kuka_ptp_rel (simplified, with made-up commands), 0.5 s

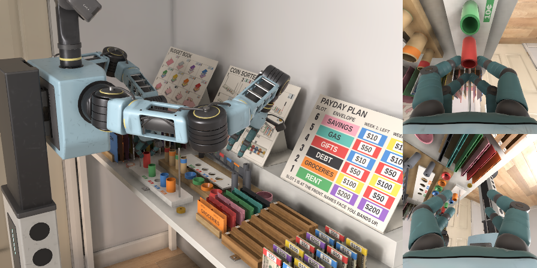R joints 85 64 -74 91 -67 106 -8, 438 -293 251, -27 32 -91, -77 -64 0, 60, tips 19 -38 131, 19 38 131, -19 38 131, -19 -38 131. L joints 91 31 -111 120 -100 99 -90, 350 171 97, 0 47 -88, -100 0 0, 21, tips 19 17 130, 19 -20 131, -19 -7 131, -19 4 131. Torso joints 713. Base. Camera -395 -1441 788, 49 80 -34, 85 -52 0

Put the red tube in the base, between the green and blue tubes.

R: PTP_REL {A1 0.09, A2 -0.07, A3 0.04, A4 -0.09, A5 0.03, A6 0.12, A7 0.04}
R: GRIP(60.1)
L: PTP_REL {A1 4.55, A2 -15.70, A3 0.61, A4 -9.11, A5 10.44, A6 -1.37, A7 4.17}
L: GRIP(6.5)
SET_torso({t1 -0.9})
